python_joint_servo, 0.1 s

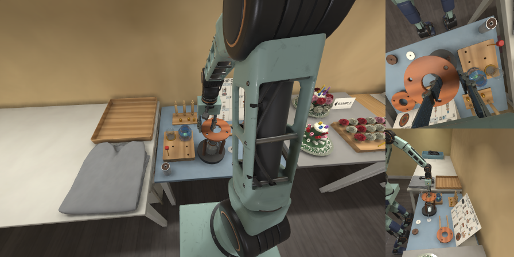R joints -16 19 -14 118 6 43 1, 444 27 225, 1 -1 -100, 4 100 -1, 48. Torso joints 349. Base. Camera -3 129 761, 64 -5 -76, -8 -100 0
arm.servo_j([-0.274, 0.330, -0.236, 2.056, 0.100, 0.759, 0.022])
arm.gripper.move(0.048)
torso.move(0.349)
base.move(0.000, 0.000, 0.000)

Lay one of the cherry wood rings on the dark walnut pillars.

arm.servo_j([-0.273, 0.361, -0.224, 2.083, 0.115, 0.705, 0.020])
arm.gripper.move(0.038)
